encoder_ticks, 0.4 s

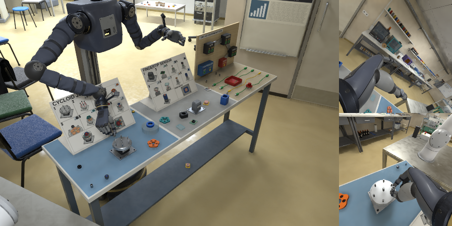R joints 26 69 -74 113 2 -70 150, 433 -388 118, 39 15 -91, 37 -93 0, 1, tips 15 35 124, 16 58 125, 6 44 70, -10 40 62, -21 39 56. L joints -9 32 8 138 58 -37 71, 461 166 465, 35 -93 -7, -94 -35 -6, 96, tips 15 12 123, 21 -106 124, 4 -106 125, -13 -107 122, -28 -104 102. Torso joints 936. Base. Camera 1218 -1165 963, -42 72 -56, 86 51 1
2343,2830,1209,3338,2070,1249,3757,1,15,35,124,16,58,125,6,44,70,-10,40,62,-21,39,56,1943,2408,2136,3614,2704,1632,2850,96,15,12,123,21,-106,124,4,-106,125,-13,-107,122,-28,-104,102,936,0,0,2048

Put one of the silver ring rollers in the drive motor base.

2368,2731,1194,3329,2085,1114,3797,0,16,38,123,16,55,124,6,44,71,-10,40,62,-21,39,57,1942,2408,2136,3616,2704,1631,2851,96,15,12,123,21,-106,124,4,-106,125,-13,-107,122,-28,-104,102,935,0,0,2048
